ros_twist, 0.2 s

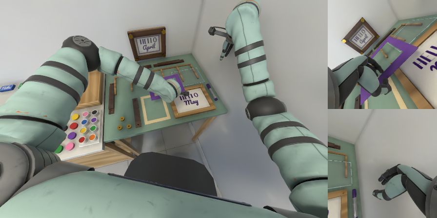R 644 -173 249, 0 0 -100, 90 -43 0, 25, tips 13 20 104, 18 58 105, 4 58 105. L 503 70 74, 9 -3 -100, -91 -41 -7, 10, tips 15 -23 90, 15 -54 92, 5 -37 57. Base. Head 10 53. Camera 120 13 573, 50 11 -86, 18 -98 -2

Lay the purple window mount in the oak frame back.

right_twist: {linear: {x: 0.000, y: 0.000, z: 0.000}, angular: {x: 0.00, y: 0.00, z: 0.00}}
right_gripper: {position: 0.025}
right_thumb: {thumb_x: 0.000, thumb_y: 0.000, thumb_z: 0.000}
right_index: {index_x: 0.000, index_y: 0.000, index_z: 0.000}
right_middle: {middle_x: 0.000, middle_y: 0.000, middle_z: 0.000}
left_twist: {linear: {x: -0.027, y: -0.193, z: -0.002}, angular: {x: -0.07, y: -0.01, z: -0.04}}
left_gripper: {position: 0.007}
left_thumb: {thumb_x: 0.000, thumb_y: 0.000, thumb_z: 0.000}
left_index: {index_x: 0.000, index_y: 0.000, index_z: 0.000}
left_middle: {middle_x: 0.000, middle_y: 0.000, middle_z: 0.000}
cmd_vel: {linear: {x: 0.000, y: 0.000}, angular: {z: 0.00}}
head: {pan: 0.00, tilt: 0.00}
